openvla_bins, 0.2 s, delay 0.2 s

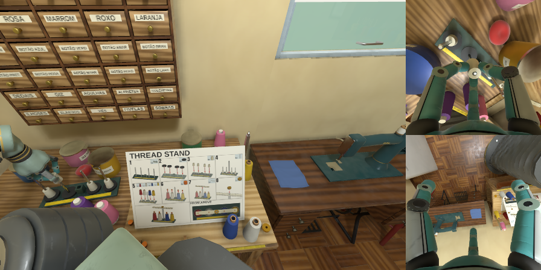R 456 111 71, 0 77 64, -82 -36 43, 142, tips 0 -82 147, 71 41 147, -71 41 147. L -592 162 665, -2 63 77, 8 -77 63, 21, tips 0 19 146, 15 -8 146, -16 -9 146. Base. Camera 1535, 0 -76 -65

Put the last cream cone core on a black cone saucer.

128 128 128 128 128 128 255 128 128 128 128 128 128 128 128 128 128 142 140 128 128 128 11 128 128 128 128 128 128 128 128 128 128 128 128
